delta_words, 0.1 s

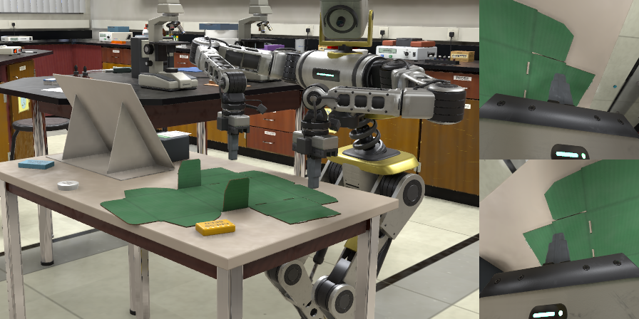R -16 396 1835, -1 100 0, 48 0 -88, 0. L 181 396 1527, 0 100 -1, 59 0 -81, 0. Base. Camera 454, 0 22 98, 100 -1 0

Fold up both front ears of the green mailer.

R right 20 down 16 away 33 cw 2 L right 38 down 16 away 3 ccw 1 B500500500
